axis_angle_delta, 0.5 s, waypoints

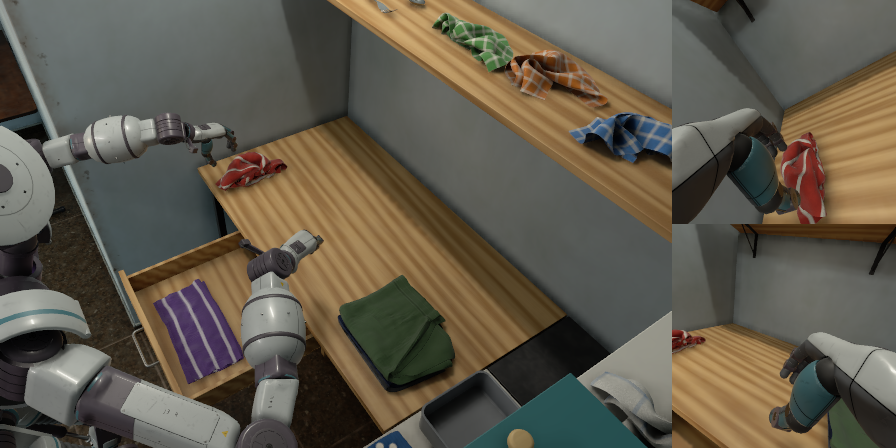R 732 -49 1024, 19 41 -89, 95 15 27, 52, tips 21 22 154, 30 95 155, 6 95 154. L 754 525 991, 24 7 -97, -93 -26 -26, 68, tips 21 -14 153, 30 -102 155, 6 -102 155. Base. Camera 235 -977 2212, 39 58 -71, 84 -54 2

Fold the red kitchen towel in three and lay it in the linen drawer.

right position: 0.0 0.0 0.0; gripper: 5.3; thumb: 0.0 0.0 0.0; index: 0.0 0.0 0.0; middle: 0.0 -0.1 0.0
left position: 12.8 4.7 -4.2; rotation: -0.25 0.93 -0.29 10.8; gripper: 6.8; thumb: 0.0 0.0 0.0; index: 0.0 0.0 0.0; middle: 0.0 0.0 0.0
base: 0.0 0.0 0.0
